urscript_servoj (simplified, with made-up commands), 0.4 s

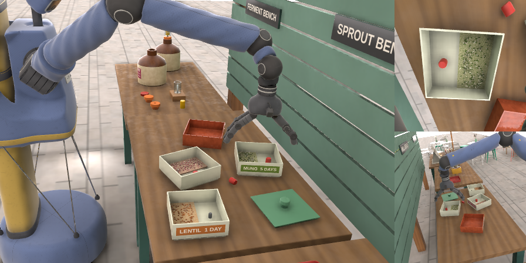R joints -40 141 11 72 -62 48 -57, 812 -704 102, -1 1 -100, -97 26 1, 152, tips 0 -115 160, 15 115 162, -15 114 162. Torso joints 443. Base. Camera 290 -1808 706, 23 87 -43, 97 -24 4
servoj([-0.6899, 2.4594, 0.1835, 1.2492, -1.0789, 0.8330, -0.9995])
rq_move(0)
set_thumb([0.000, -0.115, 0.160])
set_index([0.015, 0.115, 0.162])
set_middle([-0.015, 0.114, 0.162])
set_torso([0.443])
set_base([0.000, 0.000, 0.0000])

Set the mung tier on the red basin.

servoj([-0.7261, 2.4285, 0.2021, 1.2767, -1.0362, 0.7809, -0.9613])
set_thumb([0.000, -0.101, 0.171])
set_index([0.015, 0.101, 0.172])
set_middle([-0.015, 0.101, 0.172])
set_base([0.000, 0.000, 0.0001])
